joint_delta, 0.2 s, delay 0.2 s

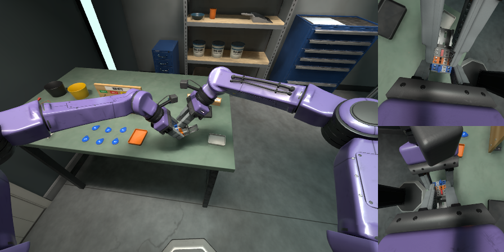R joints 108 27 71 81 -21 -69 139, 546 16 157, -9 63 -77, 99 15 1, 24. L joints 110 37 64 97 113 52 -52, 539 28 107, 9 -58 -81, -99 -15 0, 48. Torso joints 662. Camera 130 -2 578, 68 -2 -73, -3 -100 0

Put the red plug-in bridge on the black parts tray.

R503497498498501496504476 L500500500500500500500490
